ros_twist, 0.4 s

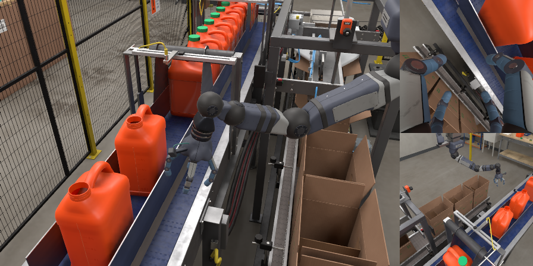R -276 568 832, -12 23 -97, 98 21 -7, 103, tips 0 -60 147, 59 0 147, 0 59 147, -59 0 147. Base. Camera -1069 296 1538, 80 24 -55, 28 -96 -1

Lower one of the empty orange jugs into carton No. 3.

twist: {linear: {x: -0.024, y: 0.047, z: 0.072}, angular: {x: 0.04, y: 0.23, z: -0.64}}
gripper: {position: 0.104}
thumb: {thumb_x: 0.000, thumb_y: 0.000, thumb_z: 0.000}
index: {index_x: 0.000, index_y: 0.000, index_z: 0.000}
middle: {middle_x: 0.000, middle_y: 0.000, middle_z: 0.000}
ring: {ring_x: 0.000, ring_y: 0.000, ring_z: 0.000}
cmd_vel: {linear: {x: 0.000, y: 0.000}, angular: {z: 0.000}}
